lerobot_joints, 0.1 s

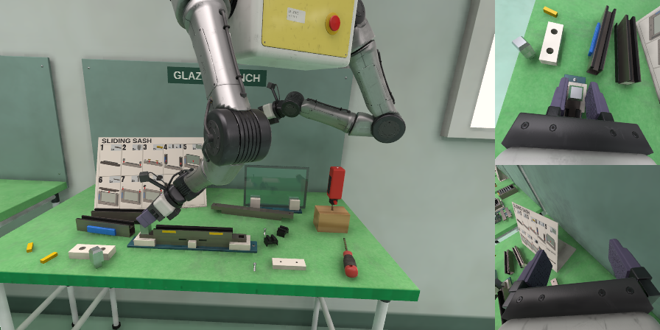R joints -20 31 -33 139 -18 -41 -148, 329 -116 366, 85 40 -34, 42 -91 0, 94. L joints -39 -2 1 101 -61 -49 -85, 168 347 88, 38 67 -64, 87 -50 0, 31. Torso joints 682. Base. Camera -591 440 455, 84 -48 -26, -49 -87 4
{"right_j1.pos": -19.9, "right_j2.pos": 30.7, "right_j3.pos": -33.1, "right_j4.pos": 139.5, "right_j5.pos": -18.2, "right_j6.pos": -40.5, "right_j7.pos": -147.9, "right_grip.pos": 100, "left_j1.pos": -39.0, "left_j2.pos": -1.5, "left_j3.pos": 1.1, "left_j4.pos": 100.8, "left_j5.pos": -61.0, "left_j6.pos": -49.0, "left_j7.pos": -84.9, "left_grip.pos": 33, "t1.pos": 682.1, "forward.pos": 0.0, "left.pos": 0.0, "turn_left.pos": 0.0}

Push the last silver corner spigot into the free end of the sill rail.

{"right_j1.pos": -19.9, "right_j2.pos": 30.7, "right_j3.pos": -33.2, "right_j4.pos": 139.5, "right_j5.pos": -18.2, "right_j6.pos": -40.5, "right_j7.pos": -147.9, "right_grip.pos": 100, "left_j1.pos": -42.3, "left_j2.pos": -1.7, "left_j3.pos": 0.0, "left_j4.pos": 107.6, "left_j5.pos": -59.2, "left_j6.pos": -50.7, "left_j7.pos": -88.8, "left_grip.pos": 33, "t1.pos": 682.1, "forward.pos": 0.0, "left.pos": 0.0, "turn_left.pos": 0.0}
